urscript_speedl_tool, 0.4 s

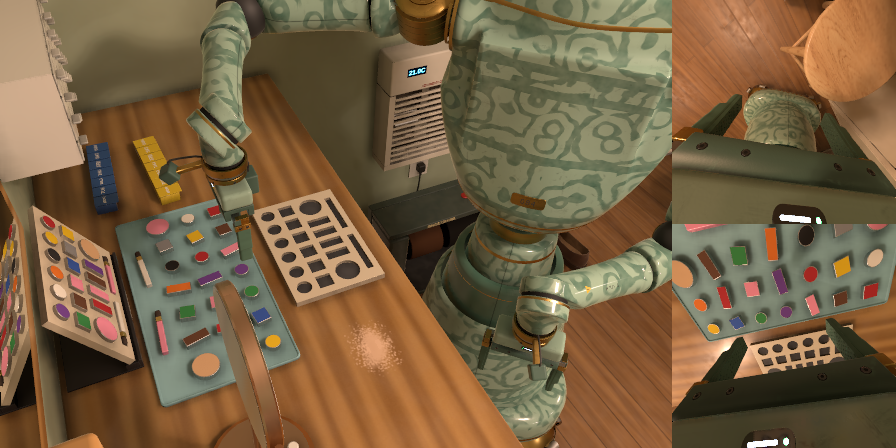R -162 728 729, 0 100 1, -40 0 92, 110. L 332 965 604, 0 100 0, -93 0 36, 110. Base. Camera 1651, 1 70 71, 100 -1 0

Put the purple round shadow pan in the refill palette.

speedl(in_tool([-0.002, -0.001, 0.071, 0.00, -0.02, 0.00]), a=5) # right
rq_move(0) # right
speedl(in_tool([0.000, 0.000, 0.000, 0.00, 0.00, 0.00]), a=5) # left
rq_move(0) # left
set_base([0.000, 0.000, 0.000])
